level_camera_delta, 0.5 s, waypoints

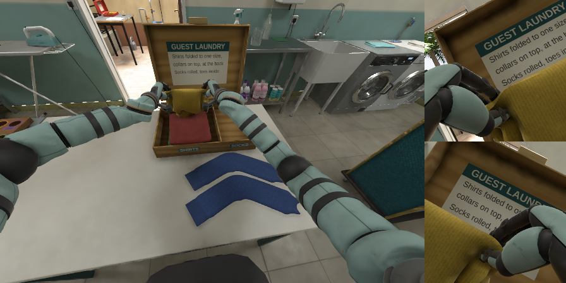R -26 327 592, -47 67 57, -6 -67 74, 2, tips 15 36 103, 19 50 106, 8 50 106. L -179 327 569, 28 67 68, 16 67 -72, 2, tips 14 -36 102, 18 -51 106, 1 -50 105. Base. Head -9 37. Camera 1314, 2 74 67, 100 -3 0

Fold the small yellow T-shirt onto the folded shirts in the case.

R506535460489499494498t504534477i497472484m496485491 L507535459489501503498t504468478i497530483m503513492 B500499500 E500500
